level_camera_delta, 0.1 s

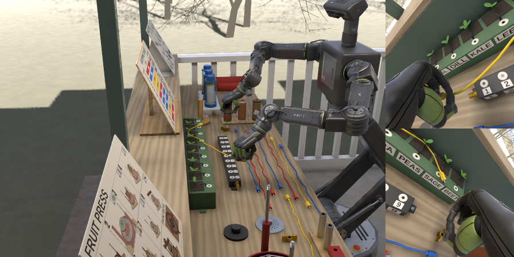R 170 763 1935, -2 99 15, -100 -3 9, 0, tips 17 40 106, 20 52 108, 6 44 68, -10 41 60, -21 40 54. L 182 763 1421, -1 99 -12, 97 4 25, 0, tips 18 -39 107, 19 -51 108, 6 -45 62, -10 -43 55, -22 -42 51. Base. Camera 886, -1 40 92, 100 2 0

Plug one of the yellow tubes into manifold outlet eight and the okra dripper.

R500500500t500502499i500498499m500500500r500500500l501500500 L500500500t501487492i503511492m500501499r499500500l501500499 B500500500
